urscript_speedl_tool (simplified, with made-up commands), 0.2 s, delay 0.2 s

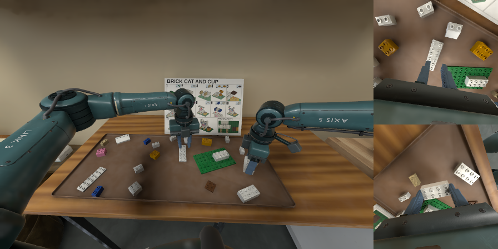R 231 379 296, 1 100 0, -40 1 -92, 62. L -10 378 392, 0 100 0, 99 0 14, 27. Base. Camera 442, 0 57 82, 100 0 0

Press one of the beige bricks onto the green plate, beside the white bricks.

right: speedl(in_tool([-0.133, 0.020, -0.005, 0.00, 0.01, 1.29]), a=5)
right: rq_move(133)
left: speedl(in_tool([0.061, -0.266, 0.008, 0.00, 0.00, 0.30]), a=5)
left: rq_move(192)
set_base([0.000, 0.000, 0.00])
